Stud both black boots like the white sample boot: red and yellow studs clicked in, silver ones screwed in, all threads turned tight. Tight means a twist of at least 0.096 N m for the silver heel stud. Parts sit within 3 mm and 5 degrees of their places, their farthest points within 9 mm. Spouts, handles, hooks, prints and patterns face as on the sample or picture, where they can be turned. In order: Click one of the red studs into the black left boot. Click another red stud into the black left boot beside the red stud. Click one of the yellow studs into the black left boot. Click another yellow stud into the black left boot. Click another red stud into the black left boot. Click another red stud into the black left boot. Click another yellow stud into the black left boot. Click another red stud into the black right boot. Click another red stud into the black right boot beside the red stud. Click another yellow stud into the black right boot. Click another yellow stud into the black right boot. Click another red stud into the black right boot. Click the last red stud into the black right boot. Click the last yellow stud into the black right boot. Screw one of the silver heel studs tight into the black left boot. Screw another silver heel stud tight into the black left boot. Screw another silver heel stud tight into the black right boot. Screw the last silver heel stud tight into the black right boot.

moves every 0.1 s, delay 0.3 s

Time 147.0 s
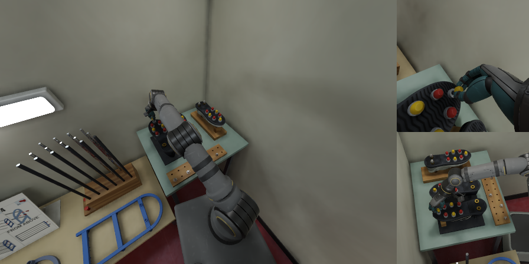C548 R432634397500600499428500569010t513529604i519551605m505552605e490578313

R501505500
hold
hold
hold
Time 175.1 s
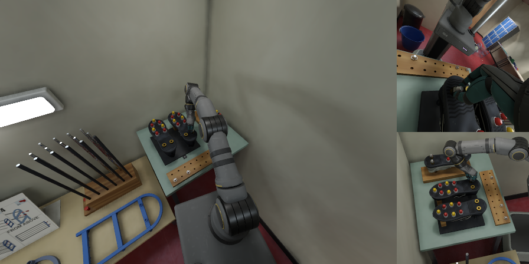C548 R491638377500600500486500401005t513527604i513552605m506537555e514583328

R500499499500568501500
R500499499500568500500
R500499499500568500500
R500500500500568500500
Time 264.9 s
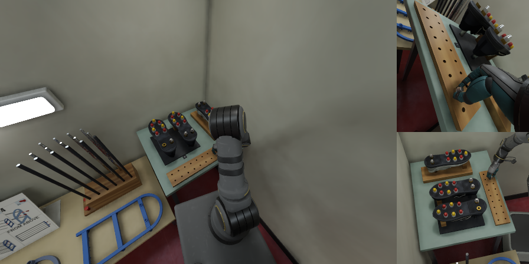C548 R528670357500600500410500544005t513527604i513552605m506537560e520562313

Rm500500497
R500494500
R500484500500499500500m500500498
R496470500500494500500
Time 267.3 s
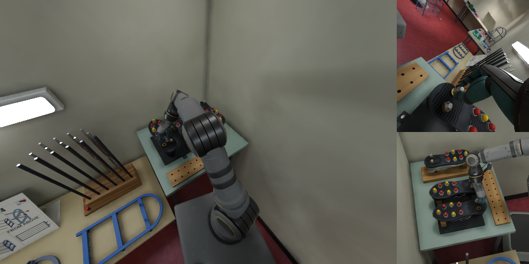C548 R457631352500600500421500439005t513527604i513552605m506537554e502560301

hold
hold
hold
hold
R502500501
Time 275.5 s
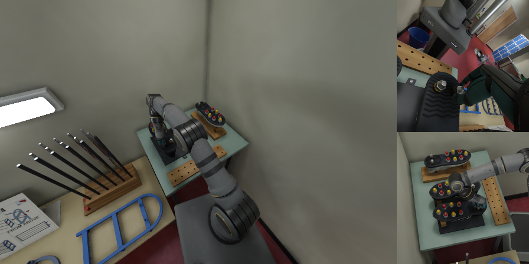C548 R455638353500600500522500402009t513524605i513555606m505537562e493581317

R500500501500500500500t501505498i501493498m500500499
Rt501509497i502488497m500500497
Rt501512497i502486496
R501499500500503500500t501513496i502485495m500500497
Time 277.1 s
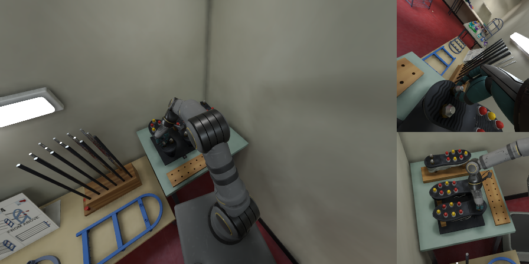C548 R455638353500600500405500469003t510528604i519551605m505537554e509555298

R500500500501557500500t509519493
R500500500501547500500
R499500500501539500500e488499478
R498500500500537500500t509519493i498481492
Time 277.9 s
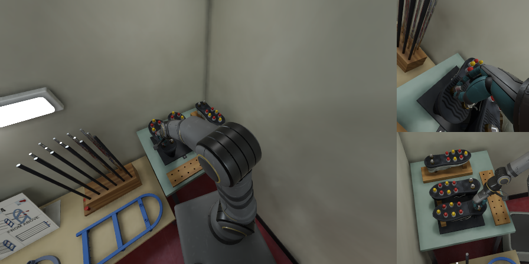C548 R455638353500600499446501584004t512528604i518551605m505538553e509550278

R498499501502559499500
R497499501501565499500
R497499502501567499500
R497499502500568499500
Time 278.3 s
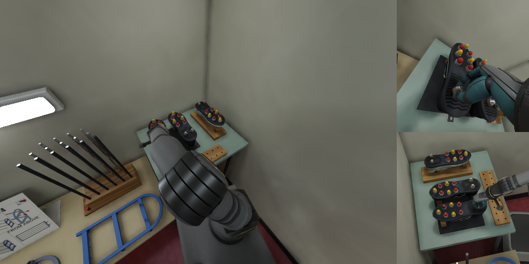C548 R456638353500600499499501600005t514527605i518551605m505538553e490559264

R497500502500568498500
R498500503500568498500
R499500503500567499500
R499500503500567499500
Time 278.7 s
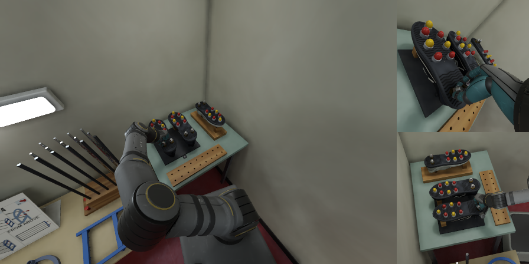C548 R456638353499600500571501570005t515526605i518551605m505538553e474576267

R500500503499564499500t507515495i498485494
R500500503498545499500t503505499i499495499
Rt500499500i501500500
Rt500498500i502500500
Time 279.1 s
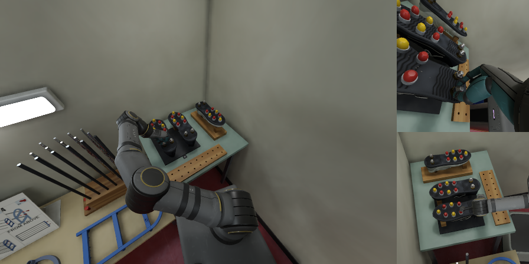C548 R455638353499600501600501497005t514527604i518552606m505538553e470588287

R501500501500501499500t500497500i501500499
R501499500i501501499
R501498500500496500500t500496500i501503500e497502495
R501498500499477500500i501503500
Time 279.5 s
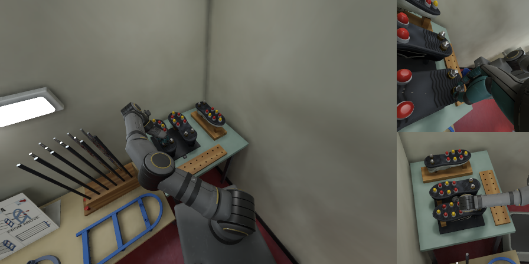C548 R455638353500600500595500468008t514526605i518554606m505538553e471590293

R501499500499456500500t500497500i499502500m500500501
R501499500500439500500i497501500m500499504
R501499500500433500500m500498506
R501499500501431499500t499500500i497500500m500499506
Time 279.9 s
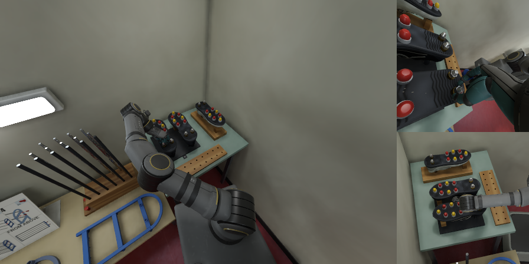C548 R455638353500600500596500474012t514522605i519556606m505538553e470590290

R501499500501432499500i497500500m500500505
R501500500501432499500e533458461
R501500500500432499500i498500500m500500502
R501500500500432500500
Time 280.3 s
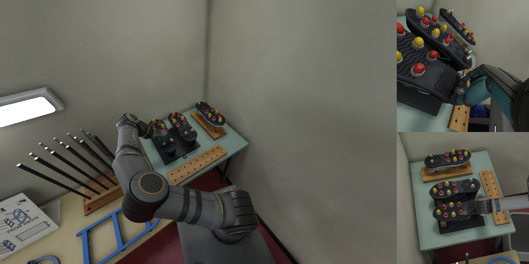C548 R455638353500600499583501555013t513521605i515557606m505536559e474577267

R501500500500433500500m500500501
R500501500500440501500
R500501500501449501500
R500500501500456501500
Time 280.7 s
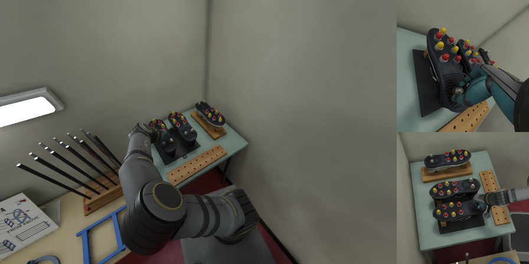C548 R455638353501600499517501599013t513521605i513557606m505536562e490559264

R500498501500460500500
R501497502500462500500
R501497501501464500500
R501498501500464501500
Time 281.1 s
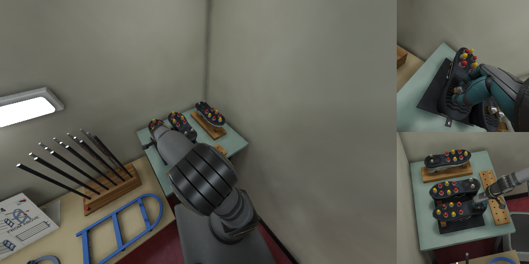C548 R455639353501600499456501590013t513521605i513557606m505536562e508550277

R500499500500458501500
R500499501500450501500
R499499501500441501500
R500499502500436501500e482517537
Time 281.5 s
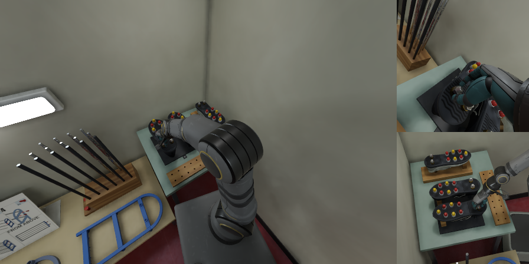C548 R455638353501600500422501563013t513521605i513557606m505536562e515549285

R500500501499433500500
R501501501499432500500
R502501501500432500500
R502501501500432500500
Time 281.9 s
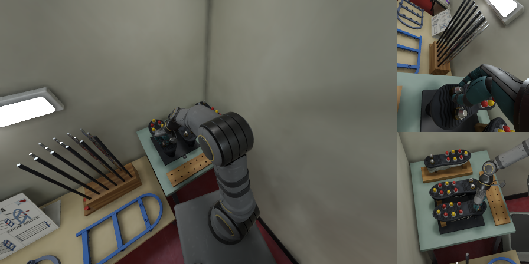C548 R455637353500600501400500499013t513521605i513557606m505536562e510554296

R502501500500433500500
R501501500499433499500
R501500500499433499500e471542521
R500500500500433500500t500501500i500499500
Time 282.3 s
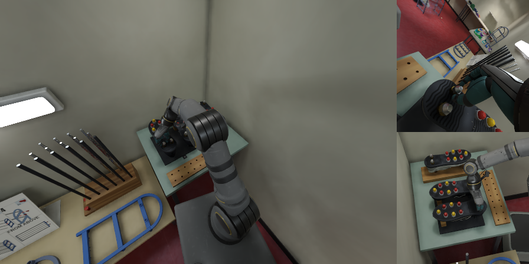C548 R455638353500600501433500426013t513521605i513557606m505536562e503566310

R500499500500447500500t500506500i500494500
R500499500500468500500
R501499500t500505500i500493500
Rt500505500i500499499
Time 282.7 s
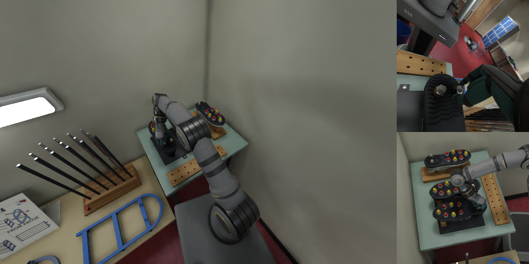C548 R455638353500600500497500400013t513521605i513557606m505536562e496577315

R501500501500500500500t500501500i500497499
Rt501507498i502489497m500500499
Rt501514495i503481494m500500497
Rt502518493i504477492
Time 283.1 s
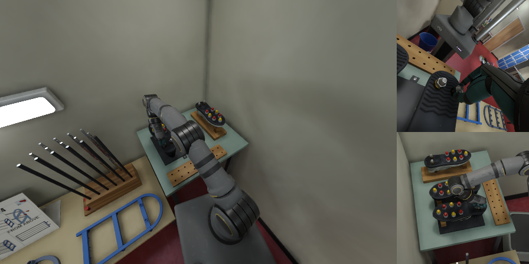C548 R455638353500600500526500403006t513527605i513555606m505536562e492581316

R501499501500514500500m500500497
R501499501500536500500m500500497
R501499501500556500500
R501499501500566500500m500500497
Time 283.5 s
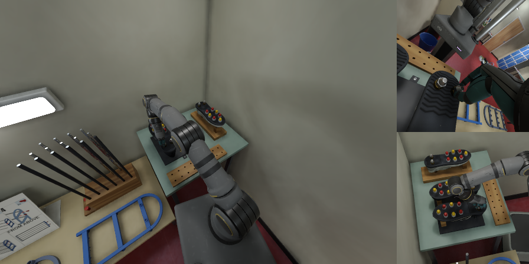C548 R455638353500600500523500403004t513528604i513553606m505537559e493580316

R501499501500569501500e526459476
R501499501500569501500
R501499501500569501500t502518493m500500498
R501499501500569500500
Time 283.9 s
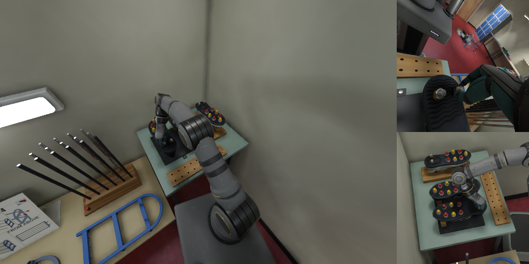C548 R455638353500600500455500411004t513528604i513552606m505537556e501569313

R501499501500569500500
R501500501500568500500i503480492m500501498
R501500501500567500500
R501500501500566500500
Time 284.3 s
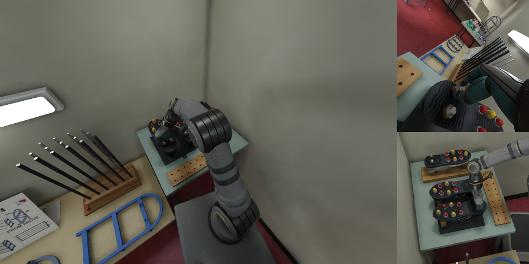C548 R455638353500600500404500473005t513527604i513551606m505537554e509556300

R501500501501560500500
R501500500501550500500
R500500500501542500500e490497478
R500500501500538500500
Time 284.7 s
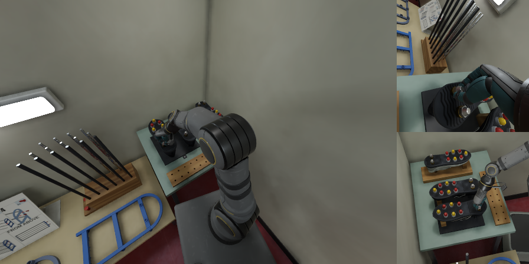C548 R455638353501600499413501550005t513527604i513551606m505538553e515550287

R500501501500538500500
R500501501500540499500
R500500501501543499500e449520458
R500499502501550498500
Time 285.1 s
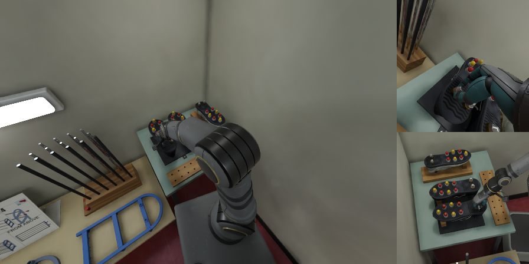C548 R455639353500600499447501585005t512527604i513552606m505538553e510549279

R500498502501558498500
R499499502501564498500
R499499501501567499500
R500499501501568499500
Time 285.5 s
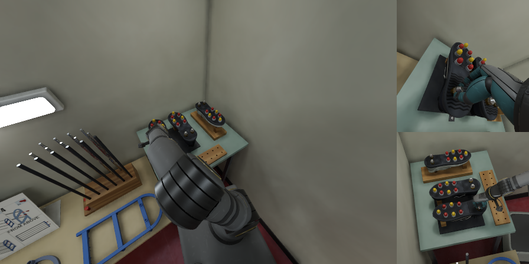C548 R455638353500600499502501600005t513527604i513551606m505538553e492558265

R500499501500568499500
R500500501500568499500
R500500501499568499500
R500500501499568499500
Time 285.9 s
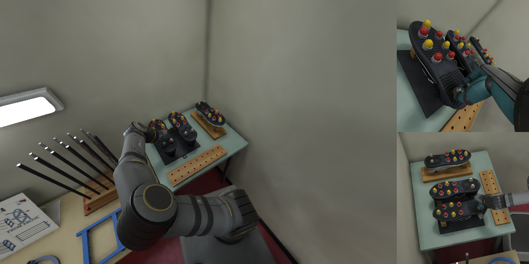C548 R455638353499600500574501567005t511527604i513551606m505538553e474576265

R500500501499567499500t505518494i503483493
R500500501499551499500t502508498i501492498
R500499501499529500500t500499500i500499500
Rt500498500i499500500
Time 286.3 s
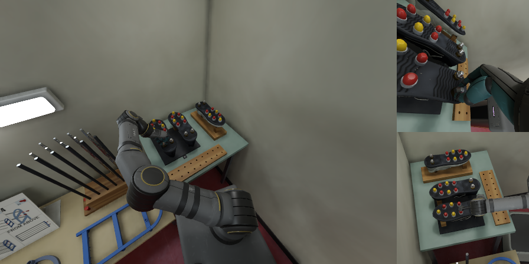C548 R455638353500600501600500492005t510527604i513552606m505538553e469588285

Rt501497500i500500499
R501500500499500500500t501497500i500501499
R501499500t500496500i500502499
R501499500499484500500t501497500i500504499m500498503
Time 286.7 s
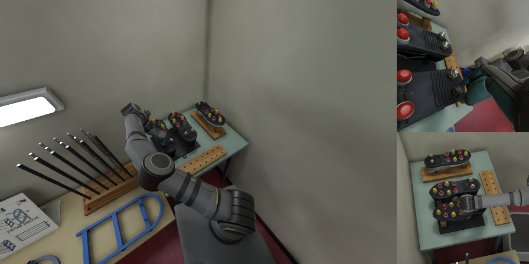C548 R455638353500600501595500467008t510525604i513555606m505538553e470590292

R501499501500462500500m500498506e494489464
R500499500500442500500t502499500i500502500m500499506
R501498500500434499500i500499500m500500505
R501498500500432499500i500499500m500501504
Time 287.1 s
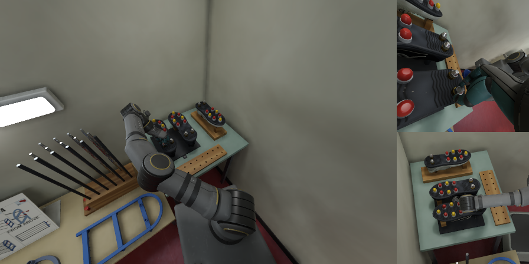C548 R455638353499600500599500483013t511522604i513558605m505536555e470589288

R502499500500432499500m500500502e521463446
R501500500500432500500m500500502
R501500500501432500500
R501500500501432500500
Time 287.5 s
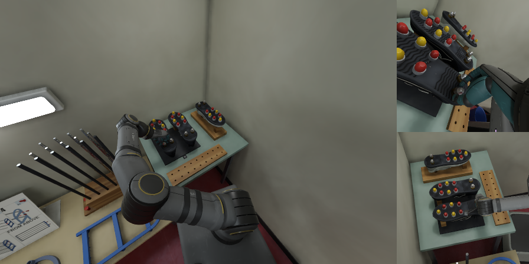C548 R455638353500600499581501558013t512521604i513558605m505536561e473578268

R501500500501432500500m500501501
R501500500500438500500
R500501501500446500500
R500500501500454501500
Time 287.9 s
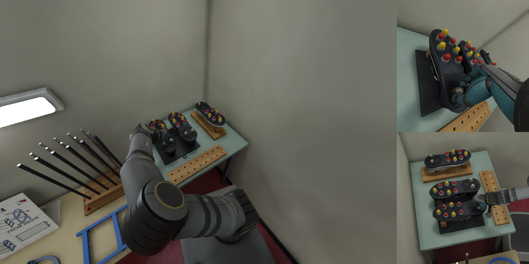C548 R455638353501600500513500599013t512521604i513558605m505536562e488561263

R500499501500459501500
R501497501500462501500
R501497501501465500500
R501498501501466500500
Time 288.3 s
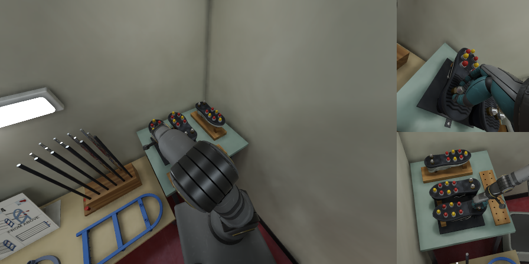C548 R455639353501600499454501589013t512521604i513558605m505537563e507550277

R500499501500462500500
R500499501499453500500
R500499501499444501500e492510528
R500499501500438501500
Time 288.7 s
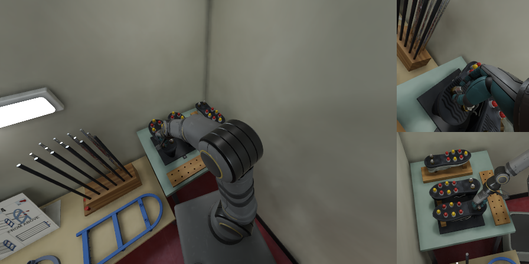C548 R455638353501600501422501562013t512521604i513558605m505537563e515549285

R500500501500434501500
R501500502500432501500
R501501501499432500500
R502501501499432500500
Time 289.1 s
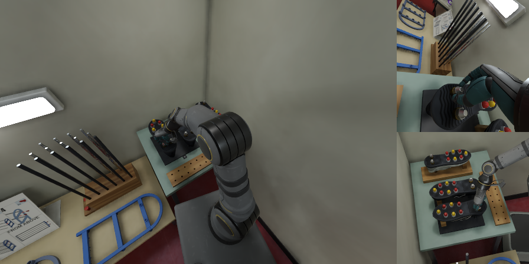C548 R455638353500600501400500497013t512521604i513558605m505537563e511553295

R501500500499433500500
R501500500500433500500e473541530
R501500500500433500500
R501501499500432499500
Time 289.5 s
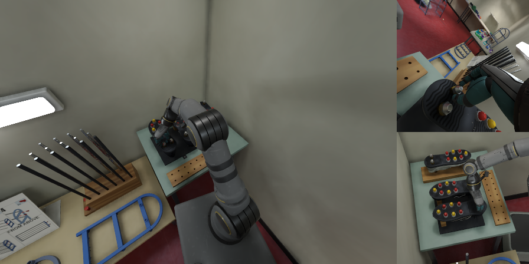C548 R455638353500600500434500425013t512521604i513558605m505537563e504565310

R501500500500439499500t500503500i500497500
R500499500500459500500t500504500i500496500
R500499500500481500500i500496500
Rt500504500i500501500
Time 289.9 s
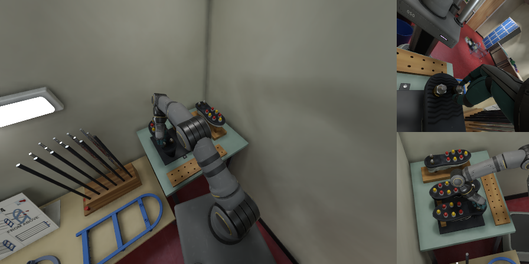C548 R455638353500600500509500400013t513522604i513557605m505537563e495578316

Ri500501500
Rt500503500
Rt501500500i500498500
Rt501507498i501491498m500500498
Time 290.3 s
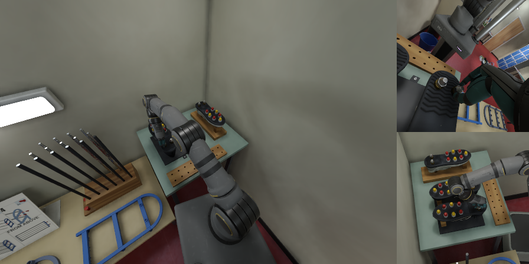C548 R455638353500600500525500403007t513527604i513556605m505537563e493581316

R501499500500506500500t501512496i502486496m500500497
R501499500500526500500t501515495i502484495
R501499500500547500500t501516494i502484494m500500497
R501499501500561501500t502516494i502484494e524465489
R501499501500565501500t502518493i503482493m500500497
R500499500500566501500t502519493
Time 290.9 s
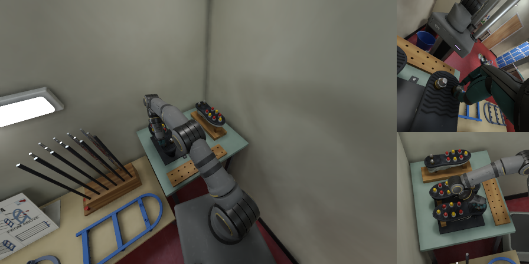C548 R455638353500600500510500400005t513528604i513553605m506537560e496577316

R500499500500566500500i504481493m500500497
R500499500500566500500t502522491i504479491
R500499500500566501500t503526488i504476489m500500498
R500499500500565501500t505529486i502473486m500500498
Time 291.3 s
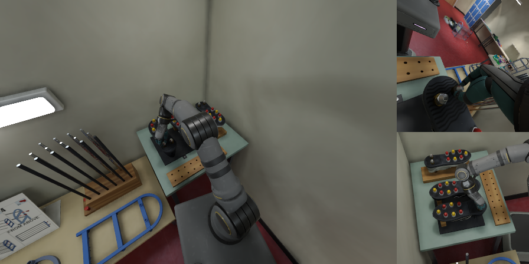C548 R455639353500600501437500422004t513528604i513553605m506537557e504564308

R500499500500565500500t506532483i502471484m500500498
R500499501500565500500t506534481i505470483m500501498
R500500501500563500500i506470483
R500500501501554500500e503491470
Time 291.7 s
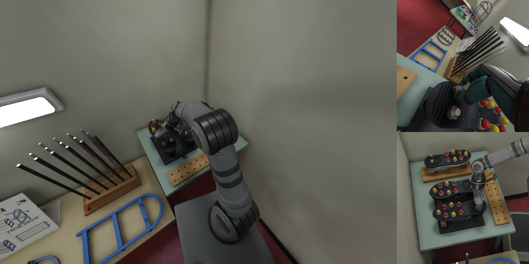C548 R455639353500600500400500491004t512528604i513552605m506537554e512553295

R500500501501545500500
R499500501501538500500
R499500501500537500500
R499500501500537500500
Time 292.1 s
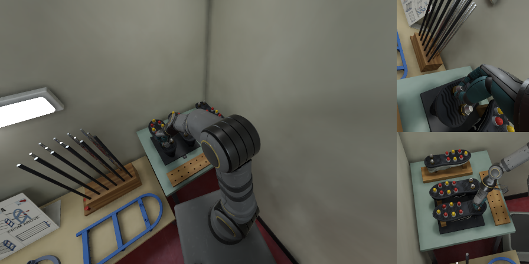C548 R455639353501600500415501553004t512529604i514552605m506538553e515550286

R499500502500538500500
R500500502501540500500
R500499502501549500500e442531456
R500499502501558500500
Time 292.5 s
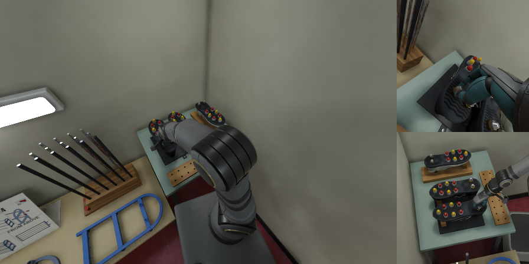C548 R455639353501600499452501588004t512528604i513552605m506538553e506550276

R499499502501564500500
R499499502500563500500
R500500502500554500500
R500500502500543500500
